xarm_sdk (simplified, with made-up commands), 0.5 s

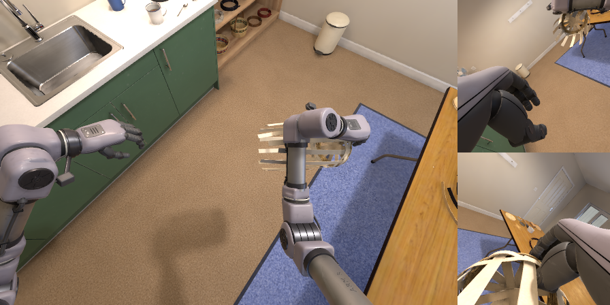R 529 -389 364, 7 -37 -93, 19 -91 37, 1, tips 15 38 123, 21 54 124, 5 53 124, -12 56 121, -29 52 109. L 450 281 415, 11 -13 -98, -63 75 -17, 32, tips 15 -24 124, 23 -70 125, 5 -71 125, -13 -71 122, -33 -71 109. Base. Head 0 66. Camera 220 0 910, 41 0 -91, 0 -100 0
right.set_servo_cartesian([529.4, -389.1, 363.7, 158.0, 0.3, 11.7])
right.set_gripper_position(7)
right.move_thumb(14.8, 38.1, 122.8)
right.move_index(21.1, 54.2, 124.5)
right.move_middle(5.0, 53.4, 123.6)
right.move_ring(-11.6, 56.4, 121.3)
right.move_little(-29.1, 51.8, 109.4)
left.set_servo_cartesian([449.8, 281.3, 414.6, -169.9, 0.2, -139.9])
left.set_gripper_position(279)
left.move_thumb(14.6, -23.8, 124.4)
left.move_index(22.5, -70.0, 125.1)
left.move_middle(5.0, -70.7, 125.1)
left.move_ring(-12.9, -71.0, 121.7)
left.move_little(-33.1, -71.0, 109.4)
base.move(0.0, 0.0, 0.0)
head.move(0.1, 65.9)

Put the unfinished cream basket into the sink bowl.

right.set_servo_cartesian([529.0, -389.9, 363.9, 158.2, 0.2, 11.8])
right.set_gripper_position(0)
right.move_thumb(15.8, 45.1, 120.7)
right.move_index(21.2, 48.4, 122.4)
right.move_middle(5.0, 49.0, 121.2)
right.move_ring(-11.7, 56.3, 121.3)
right.move_little(-29.2, 51.7, 109.4)
left.set_servo_cartesian([449.3, 280.5, 414.2, -169.9, 0.1, -139.8])
left.set_gripper_position(282)
left.move_thumb(14.7, -23.5, 124.4)
left.move_index(22.5, -70.2, 124.8)
left.move_ring(-13.4, -71.2, 121.8)
base.move(37.8, 83.0, 5.5)
